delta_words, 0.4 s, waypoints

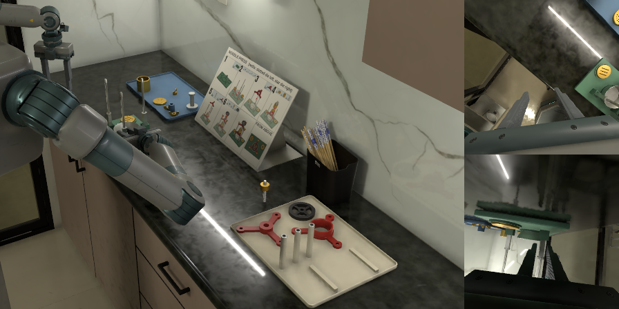R -354 1077 1900, -54 26 80, -83 0 -56, 25. L -617 1001 2103, 0 100 0, 99 0 -16, 67. Base. Camera 1140, 1 52 85, 100 -1 0

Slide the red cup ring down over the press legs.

R right 6 up 5 near 9 tipaway 0 close 1 B500500500
